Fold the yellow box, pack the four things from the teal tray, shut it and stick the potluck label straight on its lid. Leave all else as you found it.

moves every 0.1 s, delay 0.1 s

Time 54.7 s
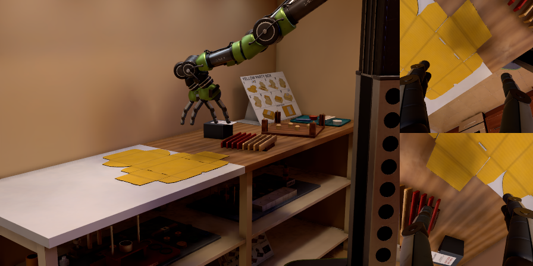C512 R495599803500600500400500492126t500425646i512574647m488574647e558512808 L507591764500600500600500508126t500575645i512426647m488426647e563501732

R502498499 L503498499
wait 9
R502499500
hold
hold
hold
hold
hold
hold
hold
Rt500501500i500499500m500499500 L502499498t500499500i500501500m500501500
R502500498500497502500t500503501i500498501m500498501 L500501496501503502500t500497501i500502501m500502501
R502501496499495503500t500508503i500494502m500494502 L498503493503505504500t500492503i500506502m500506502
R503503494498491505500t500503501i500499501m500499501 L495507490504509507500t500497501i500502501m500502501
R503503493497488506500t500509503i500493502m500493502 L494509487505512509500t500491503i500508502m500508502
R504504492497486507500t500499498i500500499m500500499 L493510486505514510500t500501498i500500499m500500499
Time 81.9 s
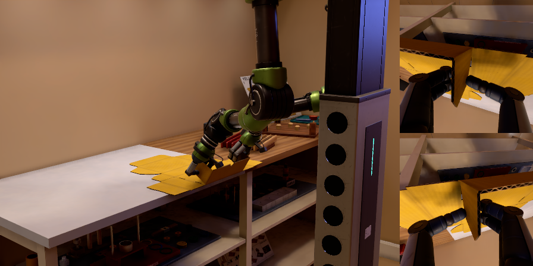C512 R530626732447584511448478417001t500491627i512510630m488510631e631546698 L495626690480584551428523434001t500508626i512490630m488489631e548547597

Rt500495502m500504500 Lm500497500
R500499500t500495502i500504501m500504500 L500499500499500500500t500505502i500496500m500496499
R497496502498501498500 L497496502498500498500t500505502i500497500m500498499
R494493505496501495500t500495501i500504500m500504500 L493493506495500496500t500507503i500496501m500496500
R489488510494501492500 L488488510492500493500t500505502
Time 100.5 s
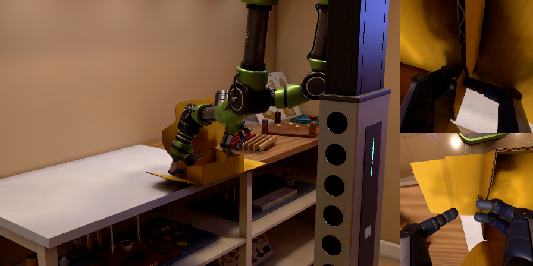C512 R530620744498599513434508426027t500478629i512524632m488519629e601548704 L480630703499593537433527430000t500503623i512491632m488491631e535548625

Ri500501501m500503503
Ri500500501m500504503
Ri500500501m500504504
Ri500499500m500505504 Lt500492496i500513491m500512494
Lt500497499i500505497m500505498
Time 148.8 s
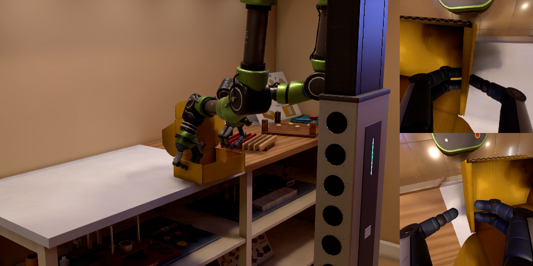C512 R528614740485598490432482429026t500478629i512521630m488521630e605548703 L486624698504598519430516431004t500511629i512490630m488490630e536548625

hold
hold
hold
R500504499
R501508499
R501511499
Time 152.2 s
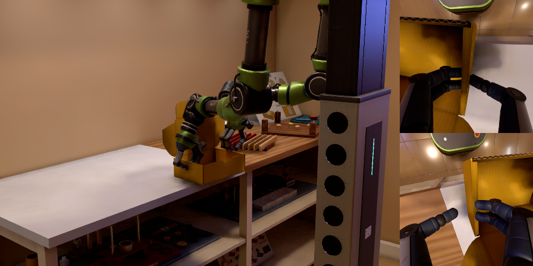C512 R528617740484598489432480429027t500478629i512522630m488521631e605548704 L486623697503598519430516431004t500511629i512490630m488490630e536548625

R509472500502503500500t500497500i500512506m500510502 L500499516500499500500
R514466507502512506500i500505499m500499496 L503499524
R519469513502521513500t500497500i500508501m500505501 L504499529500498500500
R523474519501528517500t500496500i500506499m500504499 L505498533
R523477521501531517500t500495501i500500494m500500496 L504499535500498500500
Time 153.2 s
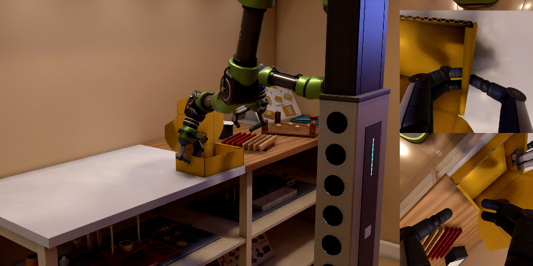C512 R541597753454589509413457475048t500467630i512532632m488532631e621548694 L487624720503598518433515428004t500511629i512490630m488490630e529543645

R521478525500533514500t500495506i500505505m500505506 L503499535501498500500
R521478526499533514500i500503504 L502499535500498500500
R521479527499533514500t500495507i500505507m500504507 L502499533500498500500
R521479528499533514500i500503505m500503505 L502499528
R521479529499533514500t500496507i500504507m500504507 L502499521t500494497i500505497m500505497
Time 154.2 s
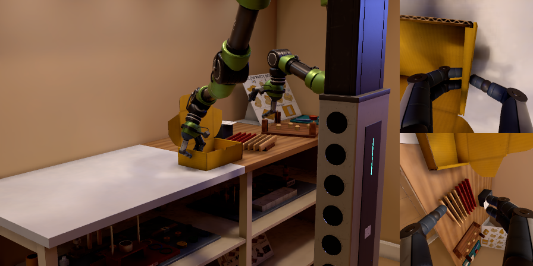C512 R558579779453568556453427550074t500454645i512545646m488545646e620546685 L489624741502598518435515425008t500513629i512488630m488488630e524530669

R520481534498530514500t500496500i500504500m500504500 L500497499500499500500t500505500i500495500m500495500
R519481535498530514500t500496500i500504500m500504500 L500489499t500507500i500493500m500493500
R520481536497529514500t500495500i500505500m500505500 L500479499t500505500i500495500m500495500
R520481537497528514500t500496500i500505500m500504500 L501467498t500506500i500493500m500494500
R519482536496527514500t500496500i500505500m500504500 L498460494502500500500t500505500i500494500m500495500
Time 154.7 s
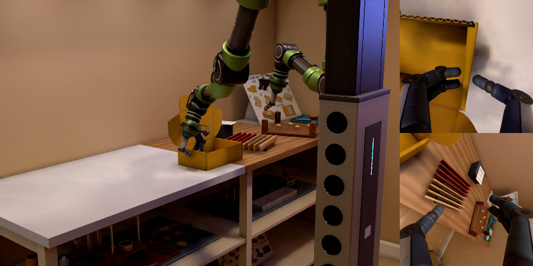C512 R567571794468563571495424565085t500448645i512550646m488551646e615548689 L488621741502598518436515425020t500520629i512482630m488482630e524531667

R517484533497524513500t500496500i500504500m500504500 L492460481508498500500t500506500i500494500m500494500
R515485530497521512500i500503500 L486463467514497501500
R515486530497520511500t500495500i500505500m500505500 L480464454517495501500t500505500i500495500m500494500
R516485533496521512500i500504500 L476460444517494501500m500496500
R518484537495523513500t500495500i500505500m500506500 L472457437516492500500t500505500i500494500m500494500
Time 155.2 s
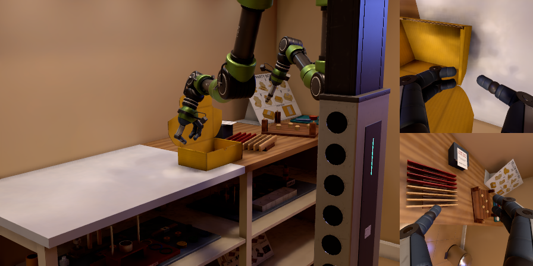C512 R573565808481562576529429565095t500443645i512556647m488555646e610549700 L486606735501596528437522425033t500526629i512476630m488476630e528542649

R519483542494524515500t500496500 L471457433514491500500i500496500m500496500
R520483544493524515500t500495500i500505500m500506500 L470459431512491500500t500505501i500495501m500495501
R521484545492523515500t500496500i500504500m500504500 L470462431509490500500
R521484546491522515500t500495500i500506500m500505500 L470465430508489499500t500505505i500495505m500495505
R521484546490522515500 L470467429506488499500
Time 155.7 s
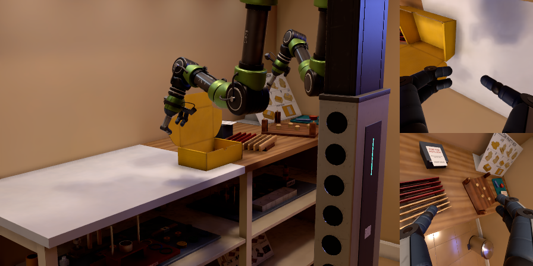C512 R582558827495567574565446553111t500435645i512563647m488564647e608547718 L473587706495587549447539425047t500533630i512468631m488468631e535548624

R521484548488521515500t500495500i500505500m500505500 L470470428506488499500t500505507i500494507m500495507
R521484548486521515500 L470473428505487499500
R521485550484520515500t500495500i500505500m500505500 L471476427504487499500t500505507i500495507m500495507
R521485551482520514500 L473478427503486499500
R521486549481519513500t500496500i500504500m500504500 L476480425503485499500t500505506i500496506m500495506
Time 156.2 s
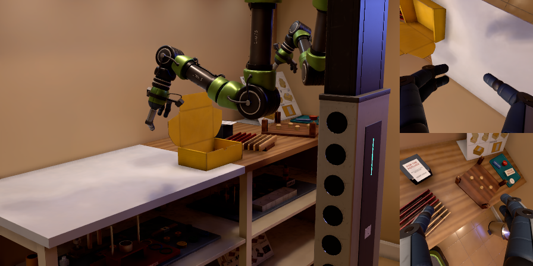C512 R591552848500580560589472536124t500429645i512570647m488570646e609539742 L460574676488583555462547420062t500540638i512461640m488461640e542549615

R518487542482516511500m500502500 L480482422503484499500t500503504m500497504
R514490530486512509500 L485482419503484500500t500505503i500496503m500496503
R507493516492507505500 L491482417503483500500t500503502i500497502m500497502
L496483416502483500500t500505501i500495501m500496501
L502484415502482500500
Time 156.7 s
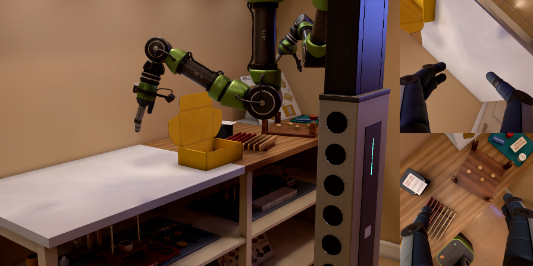C512 R598548865498592540598494520126t500425645i512574646m488574646e613525764 L452566644476580555480552417075t500547645i512455646m488455646e546548614

L506486415502481501500t500504500i500496500m500496500
L511486416502480501500t500503500
L515487417501480501500t500504500i500496500m500495500
L519487418501480501500
L521488422500481501500t500504500i500496500m500496500
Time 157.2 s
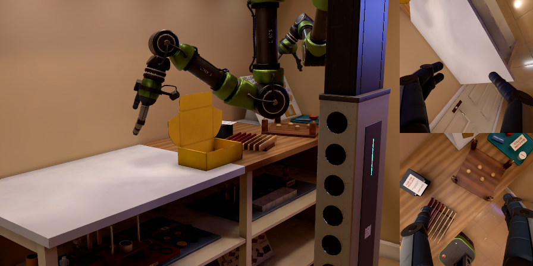C512 R597548865498592539598494519126t500425645i512574647m488574646e613524765 L455559609461578550502555416085t500552645i512450646m488450647e548548617

L519491433500483501500
L515494449500487501500
L509497470
hold
L501500495
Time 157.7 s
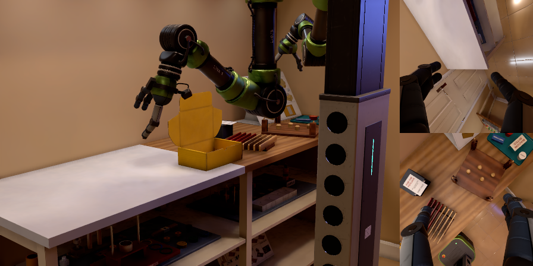C512 R598548865498592539598494519126t500425645i512574647m488574646e613524765 L462556585450576541519556419092t500555645i512446646m488446647e545548618

R501499499
hold
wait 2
R500498498 L500500498
R500498497 L499500497
R500498497
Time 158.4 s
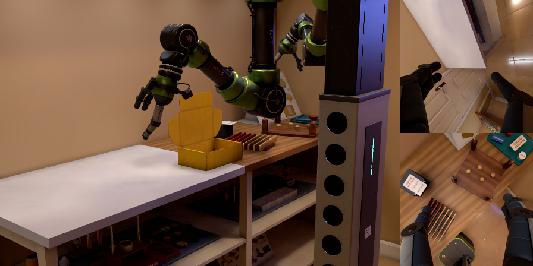C512 R598548865498592539598494519126t500425645i512574647m488574646e613524765 L462555583450576540520556419092t500555645i512446646m488446647e545548618

L500501497
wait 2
R501499498
hold
Lt500501500i500498500m500498500
Lt500507501i500493501m500493501
Lt500513501i500488501m500487501
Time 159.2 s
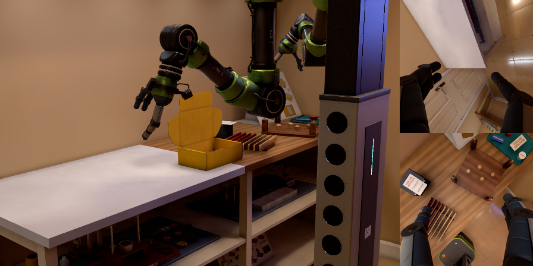C512 R598548864498592539598494519126t500425645i512574647m488574646e613525764 L462556583450576540520556419094t500556645i512445647m488445647e545548618

Lt500513501i500484500m500487501
Lt500513499m500487499
Li500492499
Lt500505499
hold
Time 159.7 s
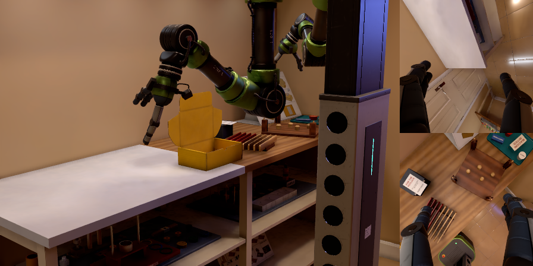C512 R598548864498592539598494519126t500425645i512574647m488574646e613525764 L462556583450576540520556419126t500575645i512426646m488427647e545548618

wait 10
B500498500
B501493500
B503486500
B504479500
B505472500
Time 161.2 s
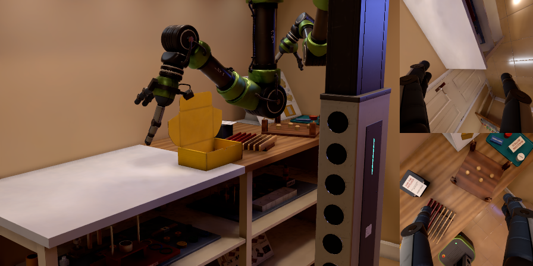C512 R599547867498592540598493519126t500425645i512574647m488574646e614525767 L463556585450576540520556420126t500575645i512426646m488427647e546548621

L502498502 B506465499
B508459499
B508453499
B509448500
B510444500
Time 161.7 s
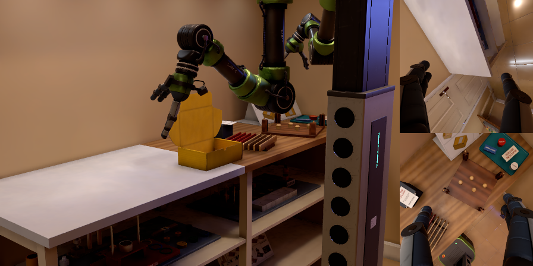C512 R608548883498592540598494519126t500425645i512574647m488574646e623525784 L472556602450576540520556419126t500575645i512426646m488426647e555548637

B511441499
B511438499
B512436499
B512434500
B512434499
